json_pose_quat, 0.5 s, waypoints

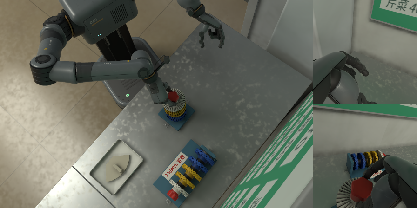R 575 19 250, 14 36 -92, 88 -47 -5, 23, tips 14 21 123, 26 76 125, 6 45 63, -14 42 56. L 489 286 272, 54 -44 -72, -55 -83 9, 37, tips 17 -10 123, 27 -83 125, 6 -44 75, -13 -40 67. Base. Camera 978 -137 1534, -31 7 -95, 55 82 -12
{"right": {"position": [0.575, 0.019, 0.250], "rotation": [0.121, -0.843, -0.501, -0.154], "gripper": 0.023, "thumb": [0.014, 0.021, 0.123], "index": [0.026, 0.076, 0.125], "middle": [0.006, 0.045, 0.063], "ring": [-0.014, 0.042, 0.056]}, "left": {"position": [0.489, 0.286, 0.272], "rotation": [0.149, 0.893, -0.248, 0.346], "gripper": 0.037, "thumb": [0.017, -0.010, 0.123], "index": [0.027, -0.083, 0.125], "middle": [0.006, -0.044, 0.075], "ring": [-0.013, -0.040, 0.067]}, "base": [0.000, 0.000, 0.000]}

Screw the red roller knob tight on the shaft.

{"right": {"position": [0.573, 0.017, 0.246], "rotation": [0.095, -0.913, -0.361, -0.164], "gripper": 0.008, "thumb": [0.026, 0.048, 0.116], "index": [0.024, 0.046, 0.116], "ring": [-0.013, 0.042, 0.057]}, "left": {"thumb": [0.017, -0.009, 0.123], "ring": [-0.013, -0.041, 0.066]}}
